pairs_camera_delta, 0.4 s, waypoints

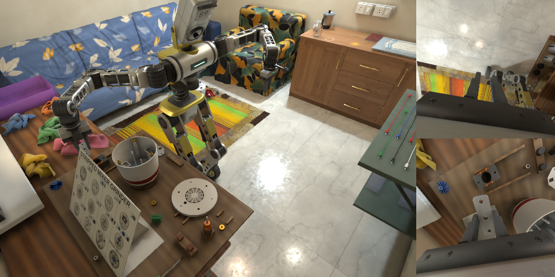R -533 42 1039, 2 74 67, 83 -39 40, 29. L 337 -288 1386, 4 75 66, -68 50 -53, 23. Base. Camera 927, -3 -75 -67

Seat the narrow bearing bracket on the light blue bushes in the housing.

R: position x=+161 y=-20 z=-8 rotation rx=-0.1 ry=-4.5 rz=-4.5 grip=-10 | L: position x=+0 y=+0 z=+0 | base forward=+0 left=+0 turn_left=+0.0
